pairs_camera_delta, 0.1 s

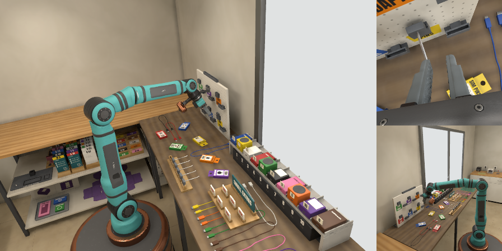R 126 -87 1730, 57 65 50, 22 47 -86, 20. Camera 1759, -11 -87 -48

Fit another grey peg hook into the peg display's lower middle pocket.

position x=-19 y=+11 z=-40 rotation rx=+1.7 ry=+17.5 rz=+9.4
